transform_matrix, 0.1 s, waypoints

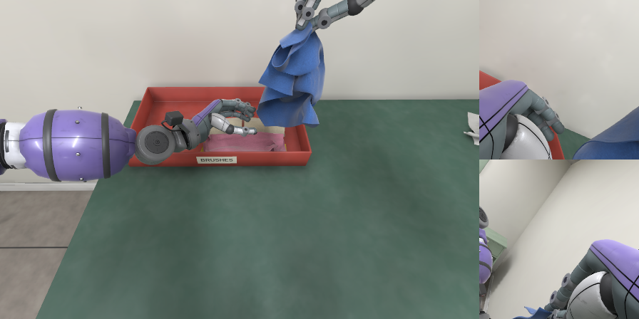R 448 -87 437, 17 55 -82, 24 78 57, 0, tips 15 38 125, 22 48 125, 6 49 126, -13 47 121. L 505 -25 204, 2 -97 -25, -100 -2 0, 50, tips 15 -14 124, 21 -79 125, 4 -79 125, -13 -79 122. Base. Head 0 54. Camera 140 0 549, 59 0 -81, 0 -100 0
right matrix: -0.956 0.239 0.171 0.448 0.294 0.785 0.546 -0.087 -0.004 0.572 -0.820 0.437; gripper: 0.000; thumb: 0.015 0.038 0.125; index: 0.022 0.048 0.125; middle: 0.006 0.049 0.126; ring: -0.013 0.047 0.121
left matrix: 0.007 -1.000 0.019 0.505 -0.253 -0.020 -0.967 -0.025 0.967 0.002 -0.253 0.204; gripper: 0.050; thumb: 0.015 -0.014 0.124; index: 0.021 -0.079 0.125; middle: 0.004 -0.079 0.125; ring: -0.013 -0.079 0.122
base: 0.000 0.000 0.000
head: 0.001 0.944

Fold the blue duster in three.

right matrix: -0.955 0.241 0.173 0.448 0.297 0.784 0.546 -0.087 -0.005 0.572 -0.820 0.437; thumb: 0.020 0.077 0.103; index: 0.018 0.025 0.112; middle: 0.005 0.038 0.119
left matrix: 0.004 -1.000 0.014 0.505 -0.254 -0.014 -0.967 -0.055 0.967 0.000 -0.254 0.204
head: -0.001 0.944
